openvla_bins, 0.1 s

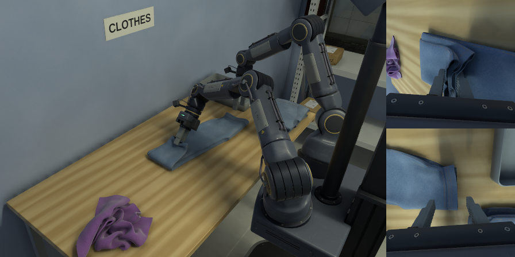R 209 -107 1550, -8 87 49, 59 -35 73, 59. L -59 57 1381, -42 91 -3, 43 23 87, 22. Base. Camera 842, 3 -84 -55

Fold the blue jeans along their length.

128 128 128 128 128 128 137 130 126 130 129 129 127 50 128 128 128
